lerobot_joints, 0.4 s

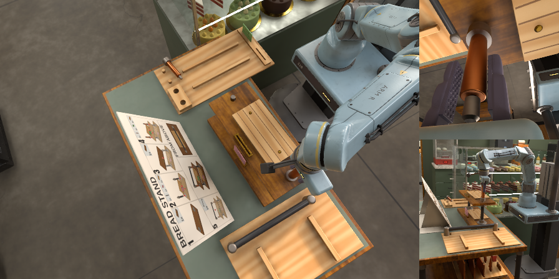R joints -57 46 -54 67 -113 -100 45, 571 318 247, 0 0 -100, -8 -100 0, 29. Torso joints 522. Base. Camera 798 332 853, -11 -30 -95, -87 48 -5
{"j1.pos": -57.3, "j2.pos": 46.3, "j3.pos": -53.6, "j4.pos": 66.6, "j5.pos": -113.4, "j6.pos": -99.9, "j7.pos": 44.9, "grip.pos": 41, "t1.pos": 521.8, "forward.pos": 0.0, "left.pos": 0.0, "turn_left.pos": 0.0}

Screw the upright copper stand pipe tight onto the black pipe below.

{"j1.pos": -53.2, "j2.pos": 46.0, "j3.pos": -46.7, "j4.pos": 62.7, "j5.pos": -117.6, "j6.pos": -99.9, "j7.pos": 0.2, "grip.pos": 41, "t1.pos": 521.8, "forward.pos": 0.0, "left.pos": 0.0, "turn_left.pos": 0.0}
